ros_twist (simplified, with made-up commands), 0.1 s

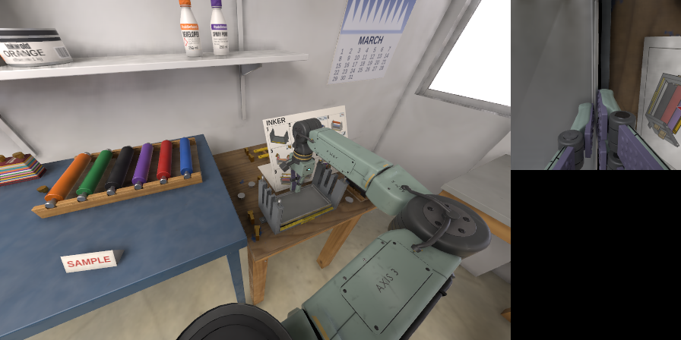R 659 -311 866, -4 -1 -100, 99 14 -4, 3. Base. Head -15 39. Camera 238 -23 1355, 74 -21 -64, -27 -96 0

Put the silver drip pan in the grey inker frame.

twist: {linear: {x: 0.000, y: 0.000, z: -0.020}, angular: {x: 0.00, y: 0.00, z: 0.00}}
gripper: {position: 0.000}
cmd_vel: {linear: {x: 0.000, y: 0.000}, angular: {z: 0.00}}
head: {pan: 0.00, tilt: 0.00}
